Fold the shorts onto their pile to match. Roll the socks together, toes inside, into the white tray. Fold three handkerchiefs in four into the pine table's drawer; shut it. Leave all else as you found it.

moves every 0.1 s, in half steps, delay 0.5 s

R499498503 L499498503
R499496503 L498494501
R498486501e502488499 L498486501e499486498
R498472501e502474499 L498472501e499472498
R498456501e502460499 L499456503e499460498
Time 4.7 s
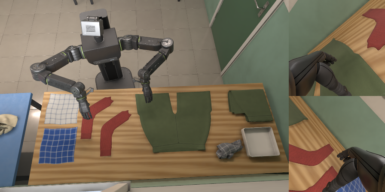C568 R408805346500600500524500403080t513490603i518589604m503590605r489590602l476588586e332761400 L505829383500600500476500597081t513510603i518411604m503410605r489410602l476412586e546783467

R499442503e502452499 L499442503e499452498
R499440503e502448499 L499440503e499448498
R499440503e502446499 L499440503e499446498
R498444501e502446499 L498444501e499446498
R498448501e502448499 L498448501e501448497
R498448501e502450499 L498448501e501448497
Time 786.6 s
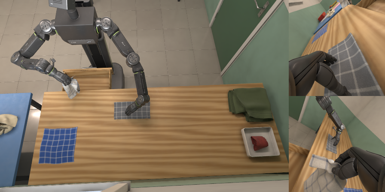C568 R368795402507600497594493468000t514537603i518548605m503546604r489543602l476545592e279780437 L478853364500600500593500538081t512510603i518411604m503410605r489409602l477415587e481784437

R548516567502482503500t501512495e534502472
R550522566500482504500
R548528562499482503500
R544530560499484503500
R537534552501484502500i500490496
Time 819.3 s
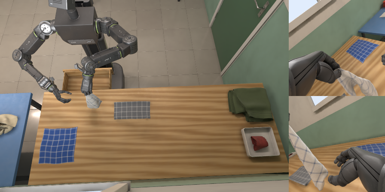C568 R366812376588547505507497400034t512516604i518563605m503562605r489563602l477565592e273791451 L411765367486599502517500599000t513461602i518454605m503454604r489457603l477456592e481737435

L499500503508526490500e485496491
L499500503510528489500e481486493
L498500504512530488500e481480495
L498500504512534488500e474476492
L498500504512536488500e470476490
L498502504513538487500e468478489
L498502504513538487500e464478487
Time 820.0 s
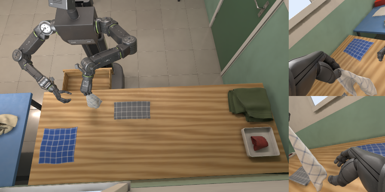C568 R366812376588547505507497400034t512516604i518563605m503562605r489563602l477565592e273791451 L411765367491599508529494596000t513461602i518454605m503454604r489457603l477456592e479736434

L498502504512538485500e461480486
L498502504512538485500e458480486
L498502504512540485500e453480484
L499500506515540486500
L499502506514538484500e451486486
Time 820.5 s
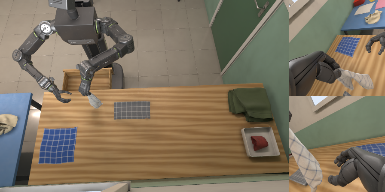C568 R366812376588547505507497400034t512516604i518563605m503562605r489563602l477565592e273791451 L411766368502598517549484586000t513461602i518454605m503454604r489457603l477456592e475732432

L499502506512538485500e449484487
L497502507510536486500e449476494
L497502507507538489500e450472498
L498502508503538489500e458474500
L500502507501538490500e464478503
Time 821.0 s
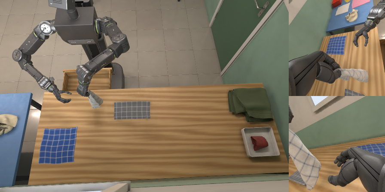C568 R366812376588547505507497400034t512516604i518563605m503562605r489563602l477565592e273791451 L411766368520595525570469564000t513461602i518454605m503454604r489457603l477456592e464727429

L501502509499538491500e471482502
L499502510499538491500e474484504
L499502510496538490500e478486502
L500504512496538490500e479488501
L500504512499540491500e480490503
